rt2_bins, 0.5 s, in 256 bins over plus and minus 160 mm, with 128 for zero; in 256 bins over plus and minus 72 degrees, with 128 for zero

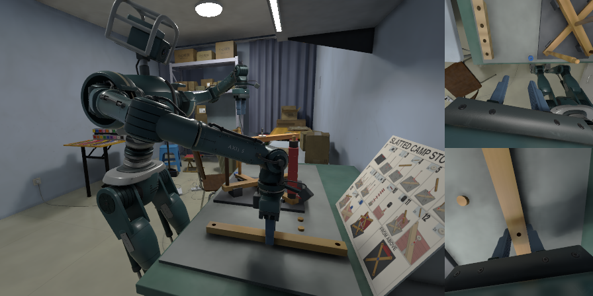R 559 -239 33, 0 0 -100, 0 -100 0, 32. L 341 359 337, 0 0 -100, -24 -97 0, 41. Base. Camera 607 -764 375, -31 93 -19, 95 31 -3

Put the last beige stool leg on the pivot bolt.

0 120 166 201 128 128 118 255 128 128 128 128 128 128 161 128 128 128
